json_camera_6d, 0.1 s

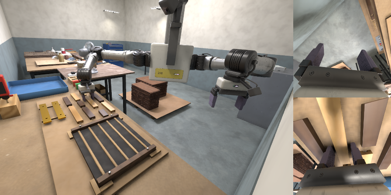R -413 6 927, -5 91 41, -77 23 -60, 45. L 318 27 530, -5 91 41, -99 -9 8, 94. Base. Camera 436, 5 -91 -41
{"right": {"position": [-0.413, 0.006, 0.927], "rotation": [0.642, 0.345, -0.685, -0.766, 0.232, -0.600], "gripper": 0.045}, "left": {"position": [0.318, 0.027, 0.530], "rotation": [-0.109, 0.404, -0.908, -0.993, -0.090, 0.079], "gripper": 0.094}, "base": [0.000, 0.000, 0.000]}

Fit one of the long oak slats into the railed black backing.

{"right": {"position": [-0.413, 0.005, 0.927], "rotation": [0.641, 0.345, -0.685, -0.766, 0.232, -0.600], "gripper": 0.008}, "left": {"position": [0.318, 0.027, 0.530], "rotation": [-0.109, 0.404, -0.908, -0.993, -0.090, 0.079], "gripper": 0.094}, "base": [0.000, 0.000, 0.000]}
